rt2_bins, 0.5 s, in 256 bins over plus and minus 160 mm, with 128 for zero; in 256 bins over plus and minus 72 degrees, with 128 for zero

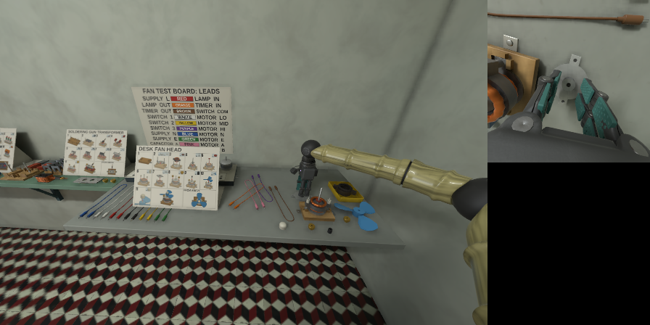R 837 -302 43, 0 0 -100, 100 -6 0, 38. Base. Camera 142 0 559, 89 1 -46, 1 -100 0

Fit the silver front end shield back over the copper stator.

0 128 128 113 128 128 128 168 128 128 128
